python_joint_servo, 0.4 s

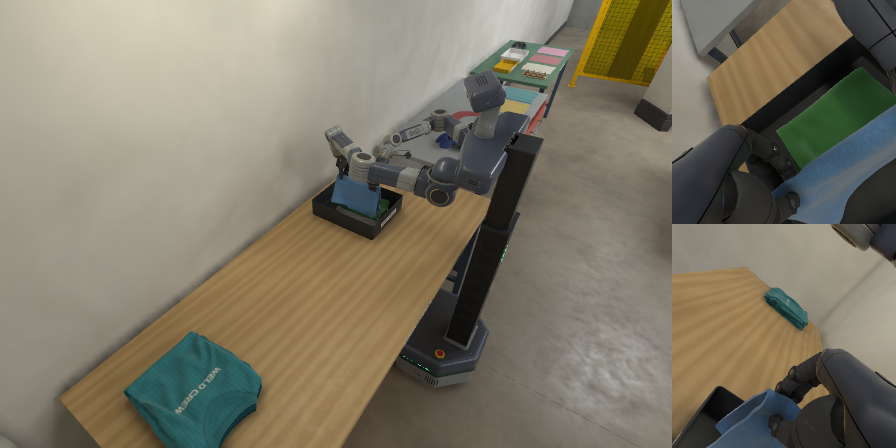R joints 31 85 -95 95 119 -39 -44, 427 67 1019, 0 31 -95, 0 95 31, 5, tips 17 40 122, 24 60 125, 7 60 125, -10 43 56, -22 42 51. L joints 11 96 -97 43 115 -79 -60, 603 67 1017, 0 31 -95, 0 95 31, 5, tips 16 -38 124, 24 -59 125, 6 -58 124, -10 -43 56, -22 -42 51. Torso joints 607. Base. Camera -222 1333 1987, 43 -63 -64, -83 -56 0
right.servo_j([0.547, 1.482, -1.652, 1.661, 2.069, -0.679, -0.762])
right.gripper.move(0.005)
right.move_thumb(0.017, 0.040, 0.122)
right.move_index(0.024, 0.060, 0.125)
right.move_middle(0.007, 0.060, 0.125)
right.move_ring(-0.010, 0.043, 0.056)
right.move_little(-0.022, 0.042, 0.051)
left.servo_j([0.188, 1.667, -1.694, 0.751, 2.006, -1.386, -1.043])
left.gripper.move(0.005)
left.move_thumb(0.016, -0.038, 0.124)
left.move_index(0.024, -0.059, 0.125)
left.move_middle(0.006, -0.058, 0.124)
left.move_ring(-0.010, -0.043, 0.056)
left.move_little(-0.022, -0.042, 0.051)
torso.move(0.607)
base.move(0.000, 0.000, 0.000)

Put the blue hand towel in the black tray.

right.servo_j([0.683, 1.320, -1.682, 1.662, 2.071, -0.713, -0.957])
right.gripper.move(0.000)
right.move_thumb(0.017, 0.055, 0.117)
right.move_index(0.022, 0.049, 0.121)
right.move_middle(0.006, 0.052, 0.121)
right.move_ring(-0.011, 0.042, 0.056)
left.servo_j([0.066, 1.607, -1.749, 0.676, 1.968, -1.328, -1.010])
left.gripper.move(0.000)
left.move_thumb(0.017, -0.056, 0.116)
left.move_index(0.022, -0.048, 0.122)
left.move_middle(0.006, -0.050, 0.121)
left.move_ring(-0.010, -0.044, 0.056)
left.move_little(-0.021, -0.042, 0.051)
torso.move(0.610)
